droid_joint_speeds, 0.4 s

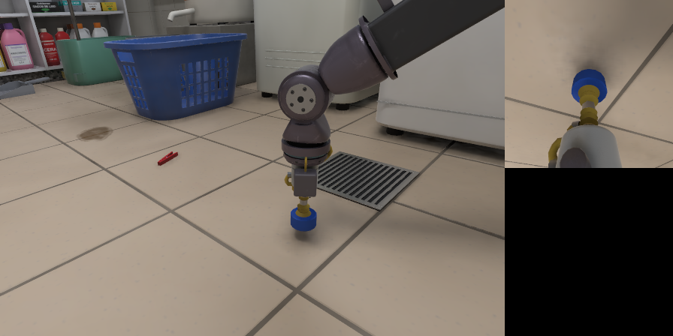R joints -22 56 130 190 0 -56 75, 665 248 43, 0 0 -100, -80 -60 0, 0. Torso joints 184. Camera 409 612 333, 64 -64 -43, -72 -69 -4

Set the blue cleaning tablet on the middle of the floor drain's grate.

[0.03, 0.03, -0.010, -0.011, 0.00, -0.03, -0.03, 1.00, 0.000]
